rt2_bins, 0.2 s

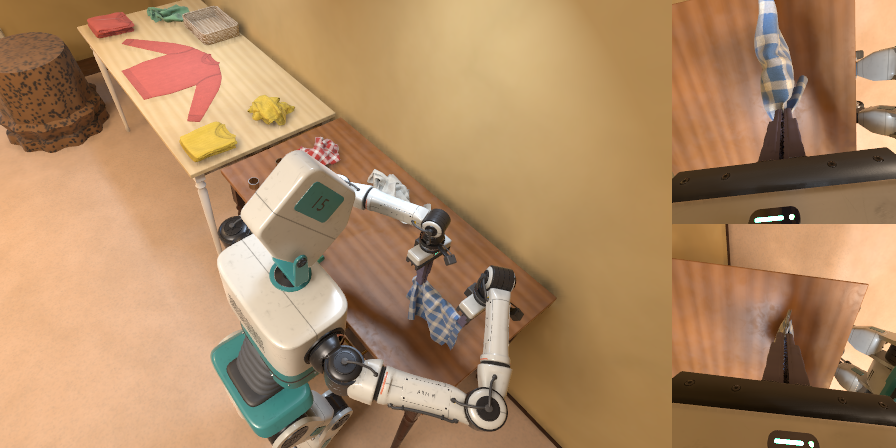R 465 -289 965, 0 11 -99, -100 4 0, 3. L 466 -113 967, 0 -5 -100, -100 4 0, 2. Base. Camera -229 -516 2118, 41 49 -77, 79 -61 3

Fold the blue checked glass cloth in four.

0 128 130 128 131 128 128 244 127 130 128 132 128 128 245 128 128 128
